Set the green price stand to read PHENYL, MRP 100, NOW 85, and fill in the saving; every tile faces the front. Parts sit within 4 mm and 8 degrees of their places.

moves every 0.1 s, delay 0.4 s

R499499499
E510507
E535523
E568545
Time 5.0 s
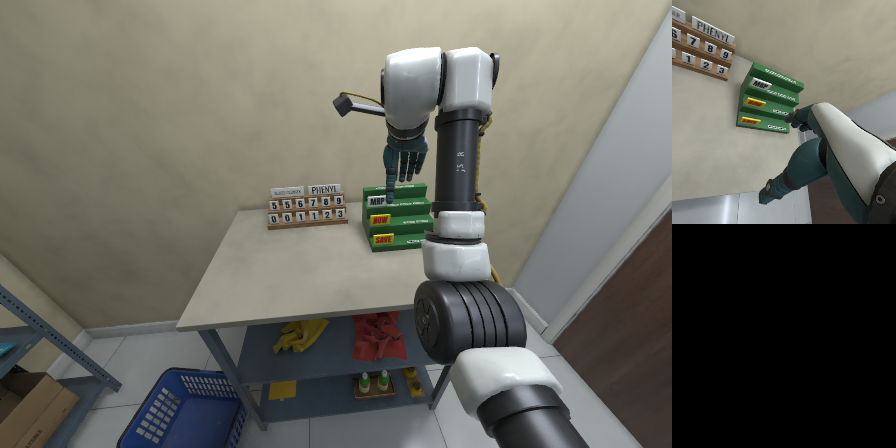C533 R530553365500600500535500594096t515488623i521606624m504606625r487607622l472604602e537566292 E520528

E598565
E616577
E615577
E595564
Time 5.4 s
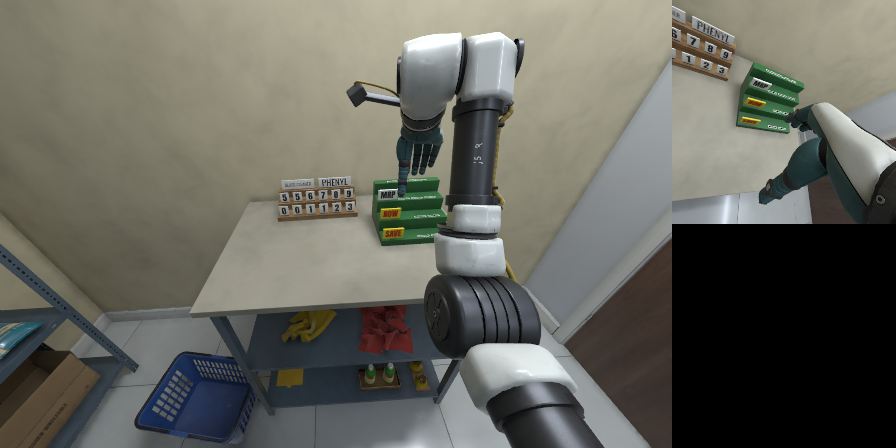C537 R546552361500600500545500589096t515488623i521606624m504606625r487607622l472604602e544564288 E527532

E562541
hold
hold
hold
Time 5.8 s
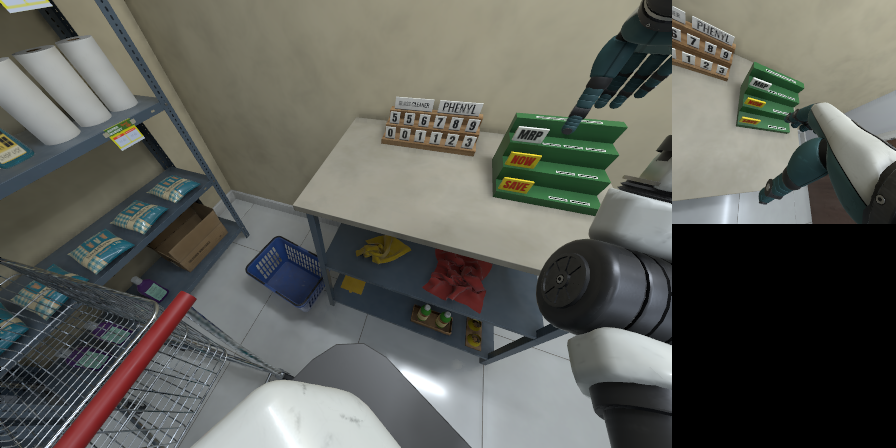C553 R603546329500600500581500559096t515488623i521606624m504606625r487607622l472604602e568558264 E554550

R498498500
hold
hold
hold
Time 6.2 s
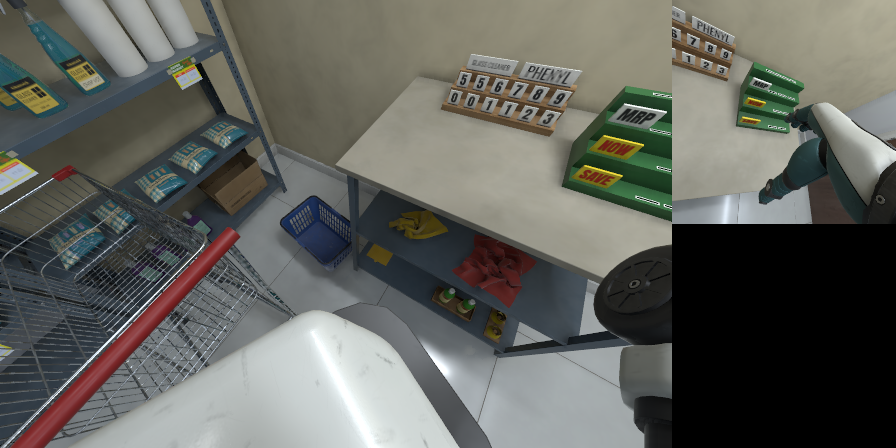C557 R613545318500600500587500550096t515488623i521606624m504606625r487607622l472604602e571557258 E560554

Rr500499500
Ri501500500m501500500r500482501l500495503
Ri502500500r501452490l503467506
Ri502500500m502500500r502438461l507440489
Rr502458450l507444460
Rr501484463l502472455
Rr501498481l501495473
Rl500502490
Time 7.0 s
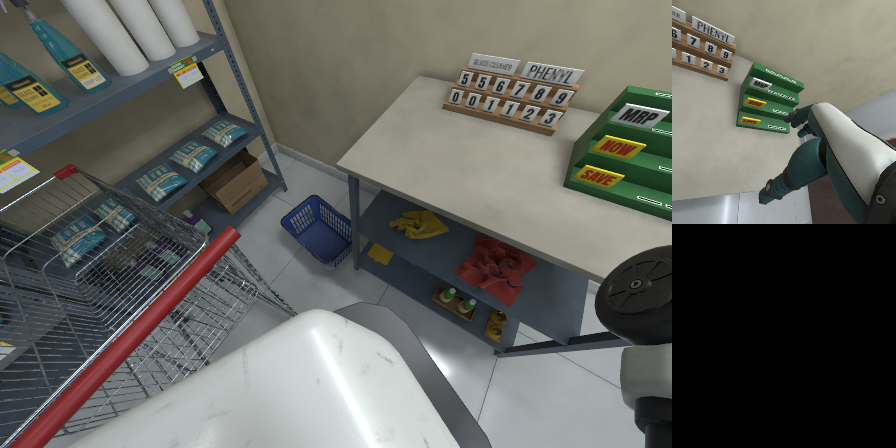C557 R613545318500600500587500550096t515488623i523605624m505606625r488569617l474581609e571557258 E560554

Rr500500495l500500496
Rr500500498l500501497 B503500505
Rl501500498 B507500515
Rl501500499 B513501527
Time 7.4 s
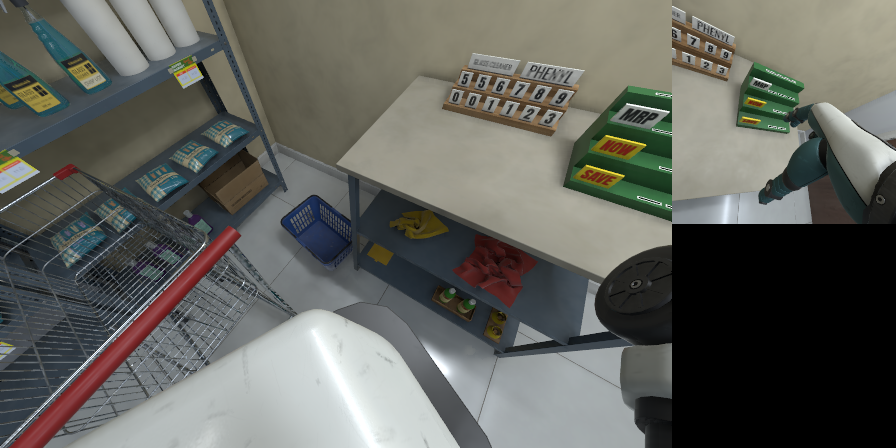C557 R613545318500600500587500550096t515488623i523606624m506606625r490540569l478539564e571557258 E560554

B519501538
B525501549
B529502558
B533503565
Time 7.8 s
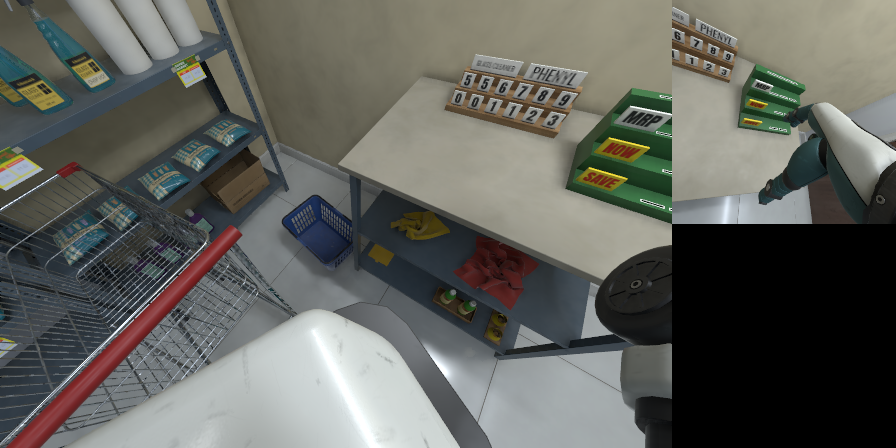C557 R613544318500600500587500550096t515488623i523606624m506606625r490540566l479539560e572557260 E560554

B536503571
B538503576
B538503579
B539504580
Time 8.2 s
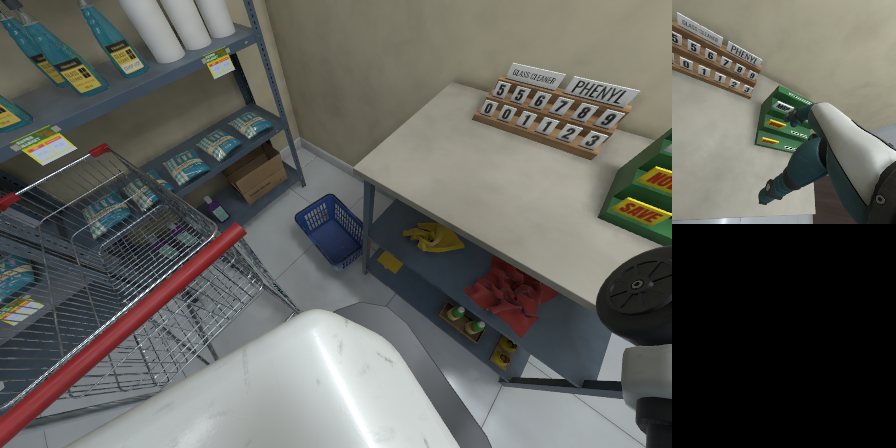C557 R613545318500600500587500550096t515488623i523606624m506606625r490540566l479539560e572557261 E560554

B539504578
B537503575
B535503571
B532503564
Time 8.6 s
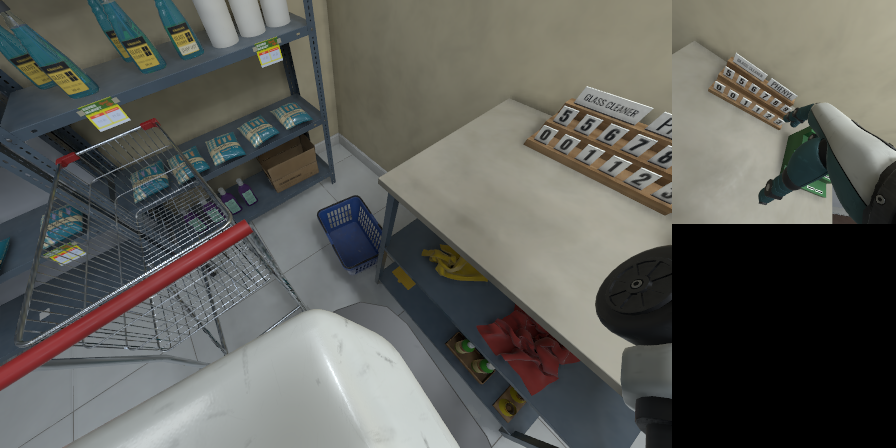C557 R613545318500600500587500550096t515488623i523606624m506606625r490540566l479539560e571557262 E560554

B528502556
B523501547
B518501537
B512501525
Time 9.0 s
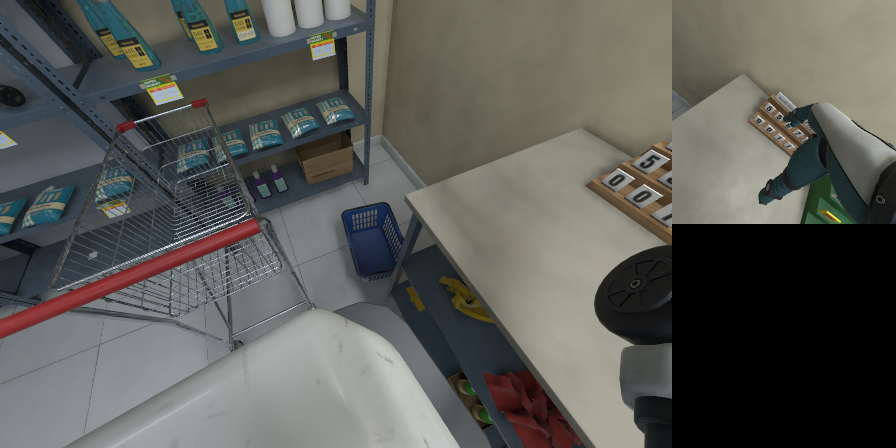C557 R613545318500600500587500550096t515488623i523606624m506606625r490540566l479539560e571557260 E560554

B506500513
hold
hold
hold
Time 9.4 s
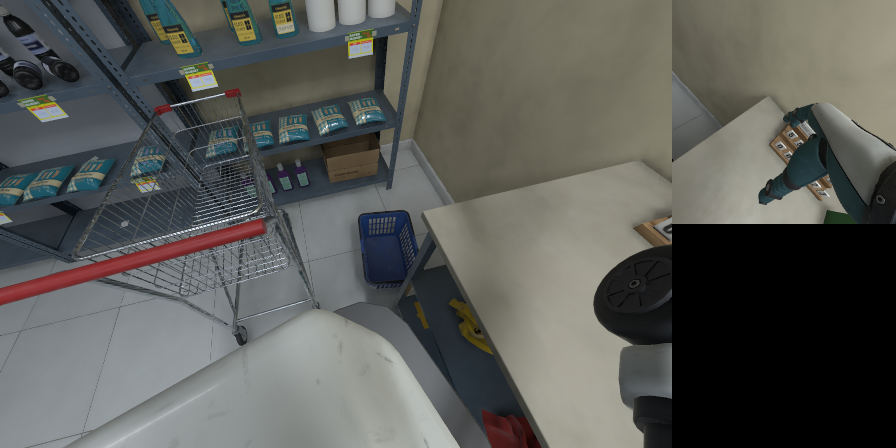C557 R612545317500600500587500550096t515488623i523606624m506606625r490540566l479539560e570557258 E560554

hold
hold
hold
hold
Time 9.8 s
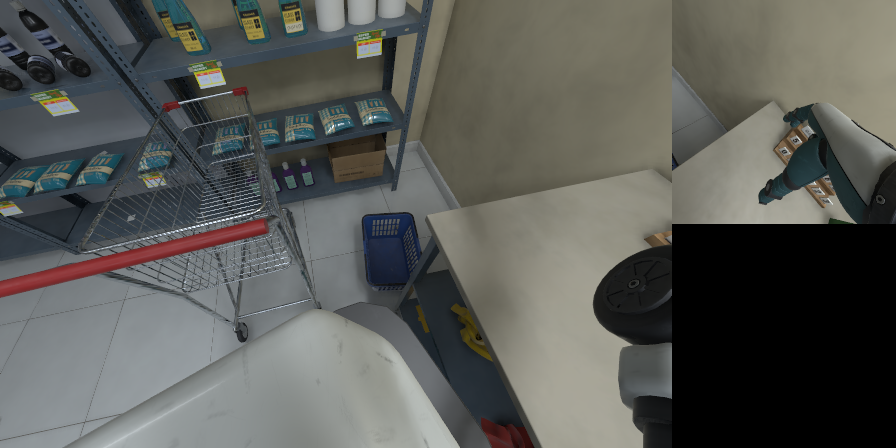C557 R613544318500600500587500550096t515488623i523606624m506606625r490540566l479539560e571557258 E560554

hold
E498500
E486497
E463492
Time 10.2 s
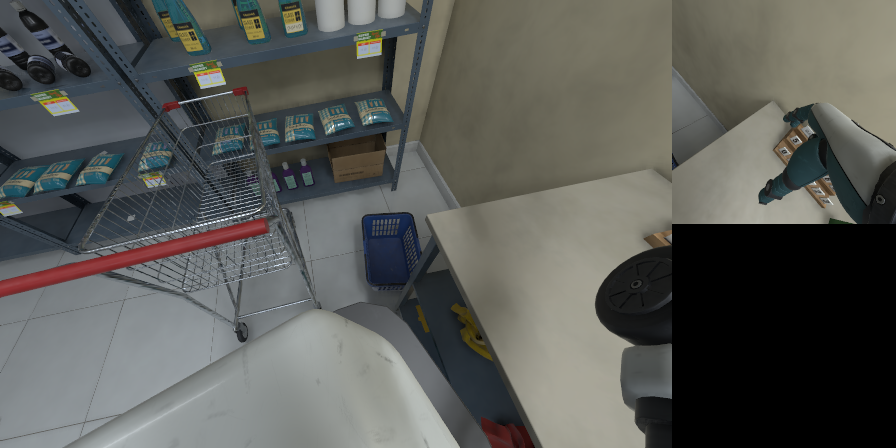C557 R613545318500600500587500550096t515488623i523606624m506606625r490540566l479539560e571557258 E560554

E433486
E401479
E374473
E353468
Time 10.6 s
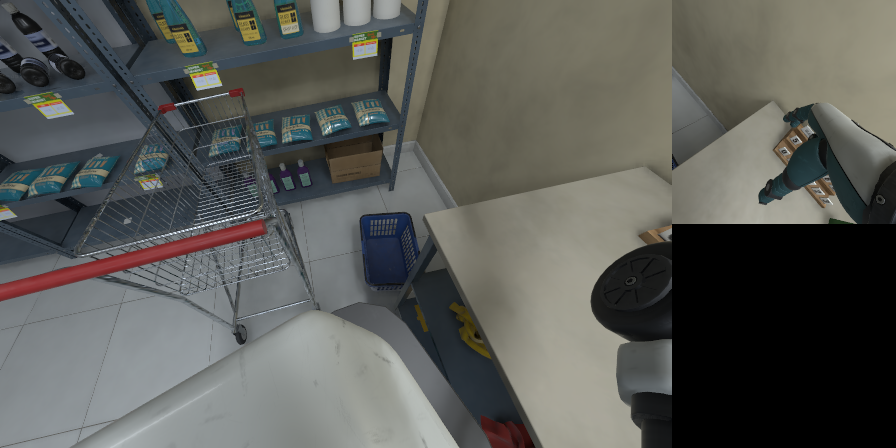C557 R608545323500600500584500554096t515488623i523606624m506606625r490540566l479539560e569557261 E557554

E341466
E337465
E343466
E357469
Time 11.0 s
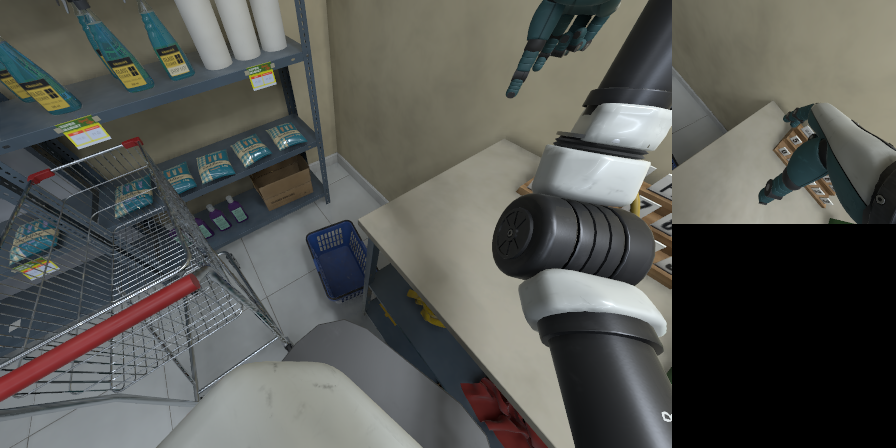C553 R554546361500600500550500587096t515488623i523606624m506606625r490540566l479539560e548558288 E530548

E380474
E409480
E442487
hold
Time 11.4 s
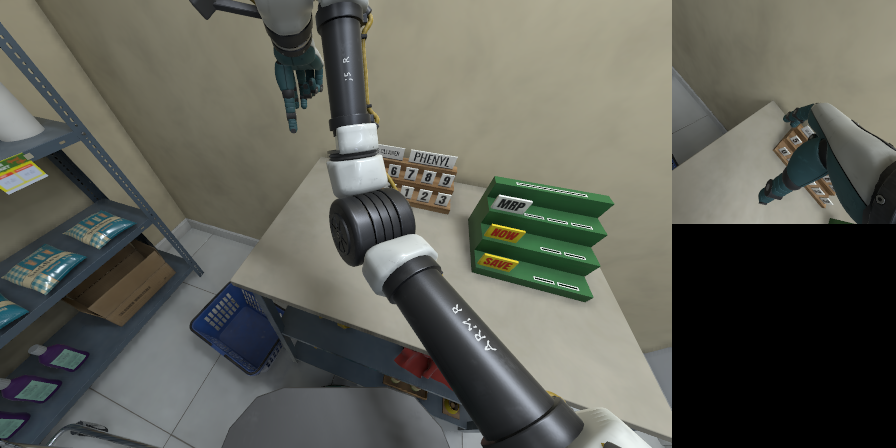C545 R459549364500600500485500599096t515488623i523606624m506606625r490540566l479539560e500561303 E491539

hold
hold
hold
hold
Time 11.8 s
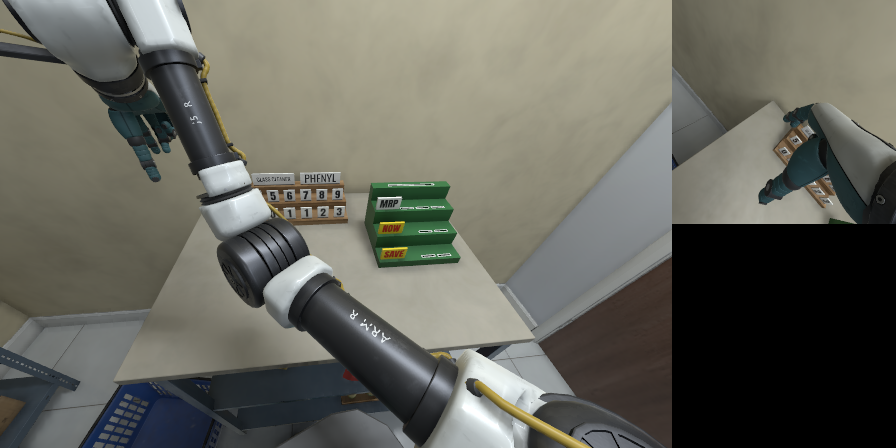C541 R419550344500600500455500589096t515488623i523606624m506606625r490540566l479539560e477563299 E473535

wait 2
R500499499
R500499502501501500500
R500499505502503501500
R500499510503506502500
R499500514504508503500
R500500519506510504500
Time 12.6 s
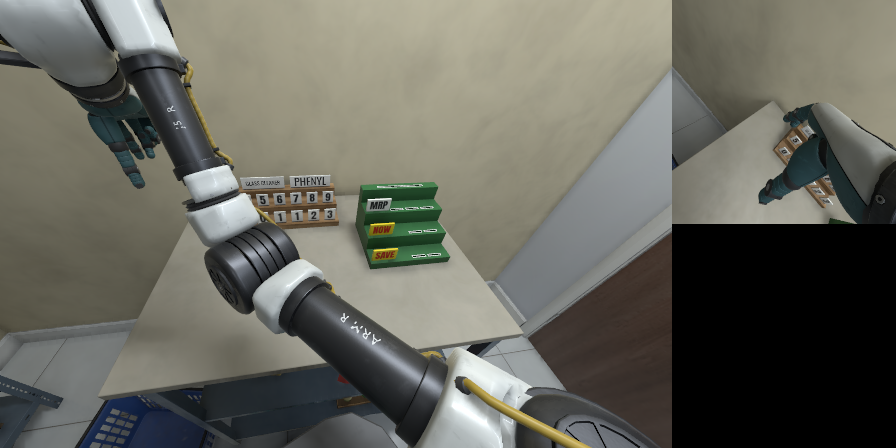C541 R417551343500600500453500588096t515488623i523606624m506606625r490540566l479539560e476563299 E472535

R501500522507511505500
R502499526509513505500
R503498530510515505500
R505498534512516506500
